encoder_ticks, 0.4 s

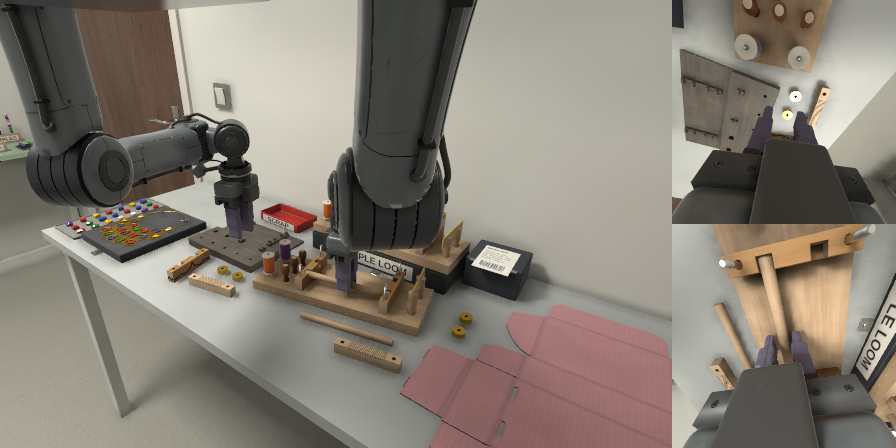R joints 13 -8 -38 62 -6 -77 -56, 400 45 53, 0 0 -100, 98 19 0, 24. L joints -6 -6 27 100 -67 -93 -39, 344 301 123, 0 0 -100, -98 -19 0, 32. Torso joints 649. Base. Camera -168 -340 503, 73 53 -42, 59 -81 1
2192,1952,1610,2753,1980,1171,1409,24,1978,1976,2350,3182,1283,987,1608,32,649,0,0,2048

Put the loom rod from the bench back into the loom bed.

2186,1955,1612,2783,1977,1148,1411,28,1978,1975,2351,3182,1282,986,1607,32,649,0,0,2048
